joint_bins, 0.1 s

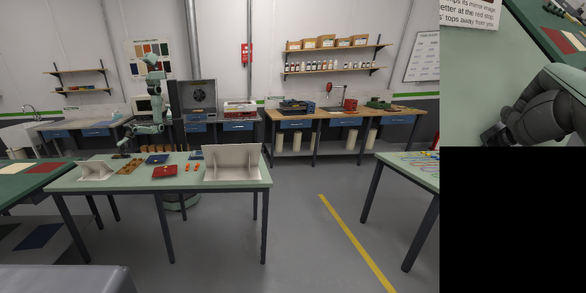R joints -55 1 111 -22 -80 35, 412 367 46, 1 2 -100, 95 30 2, 0, tips 35 67 138, 23 63 148, 8 54 76, -13 52 67. Torso joints 723. Base. Camera -249 2131 730, -14 -91 -38, -98 18 -6

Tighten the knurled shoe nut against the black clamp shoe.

128 128 128 128 128 128 0 128 128 127 127 127 128 128 128 128 128 128 128 128 128 128 128
